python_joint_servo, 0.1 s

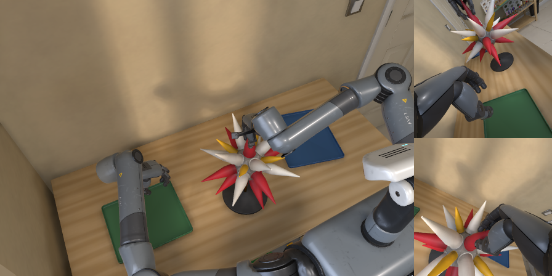R joints 102 48 -83 122 72 -94 115, 511 14 351, -2 1 -100, 94 -34 -2, 18, tips 17 27 123, 25 60 124, 6 63 125, -14 43 56. L joints 36 69 -24 89 108 -82 -60, 570 334 230, 0 -1 -100, -20 98 -1, 44, tips 17 -16 123, 26 -77 125, 6 -77 124, -13 -40 66. Torso joints 735. Base. Camera -66 445 1253, 56 -27 -78, -47 -88 -3
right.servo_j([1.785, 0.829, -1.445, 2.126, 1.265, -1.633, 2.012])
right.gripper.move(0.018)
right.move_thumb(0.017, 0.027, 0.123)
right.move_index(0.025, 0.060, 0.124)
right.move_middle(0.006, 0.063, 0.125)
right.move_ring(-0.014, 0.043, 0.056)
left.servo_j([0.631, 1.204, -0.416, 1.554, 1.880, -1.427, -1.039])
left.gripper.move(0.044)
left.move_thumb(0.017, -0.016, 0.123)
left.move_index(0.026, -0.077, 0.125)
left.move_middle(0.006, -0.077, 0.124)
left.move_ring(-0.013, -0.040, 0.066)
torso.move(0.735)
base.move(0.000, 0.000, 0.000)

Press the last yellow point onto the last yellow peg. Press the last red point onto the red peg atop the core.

right.servo_j([1.776, 0.826, -1.452, 2.127, 1.253, -1.628, 2.017])
right.gripper.move(0.003)
right.move_thumb(0.019, 0.046, 0.117)
right.move_index(0.024, 0.052, 0.121)
right.move_middle(0.006, 0.050, 0.119)
right.move_ring(-0.013, 0.043, 0.056)
left.servo_j([0.632, 1.203, -0.417, 1.552, 1.879, -1.427, -1.040])
left.move_thumb(0.017, -0.017, 0.123)
